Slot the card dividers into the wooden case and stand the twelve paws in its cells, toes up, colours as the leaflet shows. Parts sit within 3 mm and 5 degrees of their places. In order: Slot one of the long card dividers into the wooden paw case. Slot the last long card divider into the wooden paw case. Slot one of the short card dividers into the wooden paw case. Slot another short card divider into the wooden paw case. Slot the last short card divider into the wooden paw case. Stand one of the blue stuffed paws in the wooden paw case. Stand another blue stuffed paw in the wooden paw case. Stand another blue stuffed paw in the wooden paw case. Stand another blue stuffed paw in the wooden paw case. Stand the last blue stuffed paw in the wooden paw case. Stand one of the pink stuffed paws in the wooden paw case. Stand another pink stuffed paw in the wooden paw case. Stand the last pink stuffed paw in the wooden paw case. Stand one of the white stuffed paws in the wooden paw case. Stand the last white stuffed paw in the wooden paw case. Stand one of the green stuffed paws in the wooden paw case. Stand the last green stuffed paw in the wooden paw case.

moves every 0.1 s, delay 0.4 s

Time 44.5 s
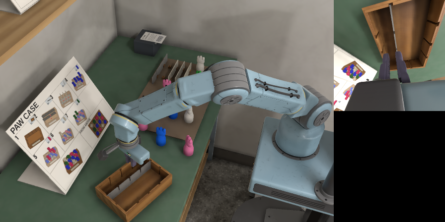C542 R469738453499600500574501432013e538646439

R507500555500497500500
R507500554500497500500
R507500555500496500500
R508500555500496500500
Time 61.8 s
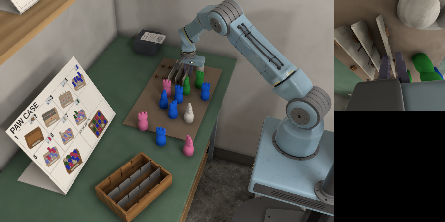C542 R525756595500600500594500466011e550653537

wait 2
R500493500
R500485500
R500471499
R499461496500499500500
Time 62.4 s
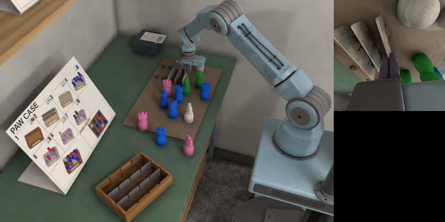C542 R525756595500600500594500466002e550653537

R497454488500497500500
R495455478500495499500
R491464465500493499500
R488477455499490500500
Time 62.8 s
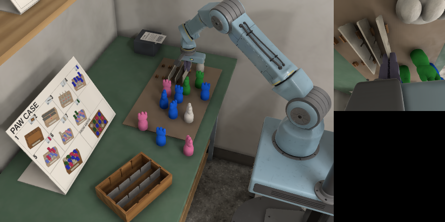C542 R525750595500600500594500466002e552649535

R485489450499488500500
R486497449500488500500
R485500447500488500500
R485500447500489500500
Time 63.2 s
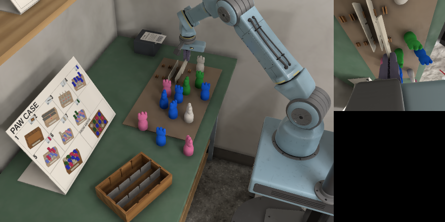C542 R522731586500600501596500473002e555636524

R486500448500489499500
R486500448500488499500
R485500448499488500500
R486500448499488500500
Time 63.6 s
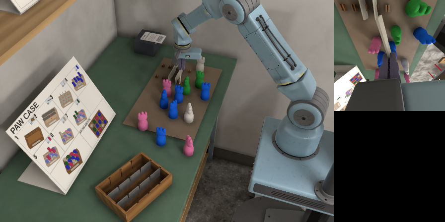C542 R515728563500600500600500491002e555627511

R486499447500488500500
R486500448500489500500
R485500447500488500500
R485500447500488500500
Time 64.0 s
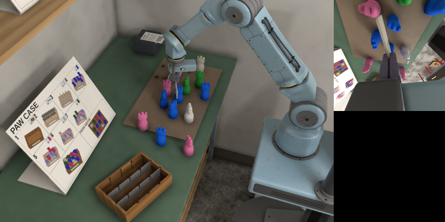C542 R509729540500600500600500508002e554623499

R485500447499488500500
R485500446499488500500
R485500447500488500500
R486500447500488500500
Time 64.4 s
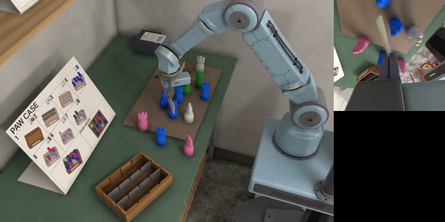C542 R502728518500600500597500526002e554621488

R486500447500488500500
R485500447500488500500
R485500447500488500500
R485501447499488501500
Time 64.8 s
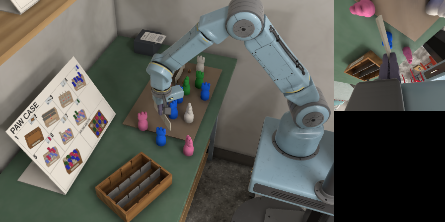C542 R495728495500600500590500543002e552621477

R486503448499488501500
R487508452500489500500
R490520462500492500500
R493529476500495500500
